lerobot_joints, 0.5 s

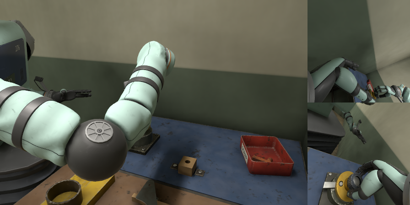R joints 65 39 -45 103 124 -96 -12, 421 -31 101, -1 0 -100, -32 95 0, 46, tips 12 10 105, 20 68 106, 6 69 105. L joints -58 8 -1 141 -54 39 158, 220 210 104, 55 -78 31, -83 -49 24, 81, tips 13 10 103, 18 -89 104, 3 -90 105. Torso joints 234. Camera 361 -676 394, 16 92 -37, 98 -18 -3
{"right_j1.pos": 64.8, "right_j2.pos": 39.3, "right_j3.pos": -45.2, "right_j4.pos": 102.6, "right_j5.pos": 124.3, "right_j6.pos": -95.9, "right_j7.pos": -12.0, "right_grip.pos": 57, "right_thumb_x.pos": 12.5, "right_thumb_y.pos": 10.3, "right_thumb_z.pos": 104.5, "right_index_x.pos": 20.2, "right_index_y.pos": 68.5, "right_index_z.pos": 105.8, "right_middle_x.pos": 5.6, "right_middle_y.pos": 68.7, "right_middle_z.pos": 105.5, "left_j1.pos": -58.4, "left_j2.pos": 8.1, "left_j3.pos": -0.7, "left_j4.pos": 140.7, "left_j5.pos": -54.3, "left_j6.pos": 39.0, "left_j7.pos": 157.8, "left_grip.pos": 100, "left_thumb_x.pos": 12.7, "left_thumb_y.pos": 10.4, "left_thumb_z.pos": 103.3, "left_index_x.pos": 17.8, "left_index_y.pos": -89.0, "left_index_z.pos": 104.3, "left_middle_x.pos": 3.4, "left_middle_y.pos": -89.5, "left_middle_z.pos": 105.2, "t1.pos": 233.7}

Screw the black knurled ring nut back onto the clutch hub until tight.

{"right_j1.pos": 67.9, "right_j2.pos": 36.6, "right_j3.pos": -46.7, "right_j4.pos": 96.3, "right_j5.pos": 134.9, "right_j6.pos": -105.0, "right_j7.pos": -24.0, "right_grip.pos": 28, "right_thumb_x.pos": 12.7, "right_thumb_y.pos": 21.7, "right_thumb_z.pos": 103.6, "right_index_x.pos": 19.2, "right_index_y.pos": 60.2, "right_index_z.pos": 104.8, "right_middle_x.pos": 5.5, "right_middle_y.pos": 60.6, "right_middle_z.pos": 104.6, "left_j1.pos": -58.5, "left_j2.pos": 8.0, "left_j3.pos": -0.7, "left_j4.pos": 140.8, "left_j5.pos": -54.3, "left_j6.pos": 39.1, "left_j7.pos": 157.6, "left_grip.pos": 100, "left_thumb_x.pos": 12.7, "left_thumb_y.pos": 10.2, "left_thumb_z.pos": 103.3, "left_index_x.pos": 17.8, "left_index_y.pos": -89.0, "left_index_z.pos": 104.3, "left_middle_x.pos": 3.4, "left_middle_y.pos": -89.4, "left_middle_z.pos": 105.3, "t1.pos": 233.8}
